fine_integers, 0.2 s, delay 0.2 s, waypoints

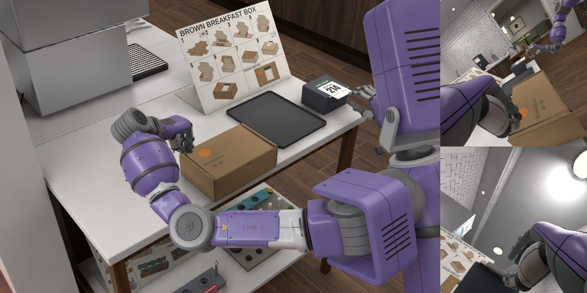R 570 -382 937, 99 6 -10, 10 1 99, 24, tips 15 27 124, 21 66 125, 4 66 126, -13 67 122. L 592 249 1001, 8 -30 -95, -23 92 -31, 0, tips 14 -42 122, 22 -51 125, 4 -50 125, -13 -51 122. Base. Camera -300 754 1783, 66 -45 -60, -58 -82 -2
56972,-38198,93721,12518,13367,12015,2387,1541,2704,12445,2106,6590,12521,390,6593,12552,-1266,6696,12166,59207,24884,100065,-3770,30369,-4815,0,1396,-4223,12234,2175,-5069,12550,435,-4964,12465,-1269,-5128,12168,0,0,0

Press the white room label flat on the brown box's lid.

59807,-38001,93769,12649,13447,11904,2388,1549,2681,12450,2104,6507,12444,391,6592,12555,-1267,6761,12167,59234,24880,100033,-3769,30374,-4818,5,1471,-4308,12206,2175,-4870,12510,346,-4927,12453,-1268,-5178,12165,25,16,1
